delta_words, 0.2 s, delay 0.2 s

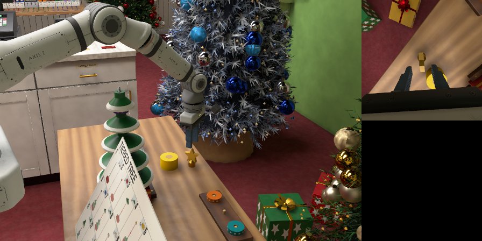R 43 609 1163, 0 100 0, -44 0 -90, 41. Camera 1429, 0 41 91, 100 0 0

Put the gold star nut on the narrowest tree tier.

R left 1 down 44
